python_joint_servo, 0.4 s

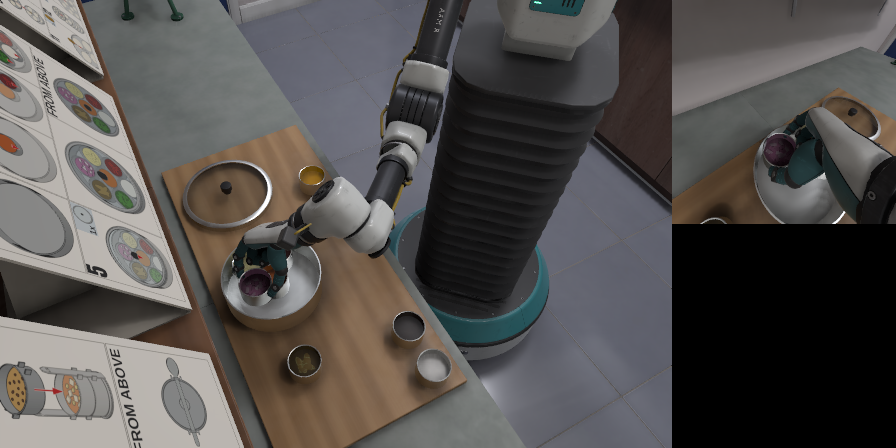R joints 40 3 59 -40 -82 112, 621 -385 110, 46 -12 -88, -25 -97 0, 34, tips 15 14 124, 15 81 125, 6 45 63, -10 43 56, -22 42 51. Torso joints 369. Base. Camera 1003 -101 886, -56 -20 -80, -31 95 -2
arm.servo_j([0.702, 0.056, 1.038, -0.701, -1.438, 1.962])
arm.gripper.move(0.034)
arm.move_thumb(0.015, 0.014, 0.124)
arm.move_index(0.015, 0.081, 0.125)
arm.move_middle(0.006, 0.045, 0.063)
arm.move_ring(-0.010, 0.043, 0.056)
arm.move_little(-0.022, 0.042, 0.051)
torso.move(0.369)
base.move(0.000, 0.000, 0.000)

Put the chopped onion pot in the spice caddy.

arm.servo_j([0.783, 0.099, 0.882, -0.705, -1.514, 2.142])
arm.gripper.move(0.018)
arm.move_thumb(0.015, 0.029, 0.122)
arm.move_index(0.016, 0.066, 0.123)
arm.move_little(-0.021, 0.041, 0.051)
base.move(0.000, 0.000, 0.001)
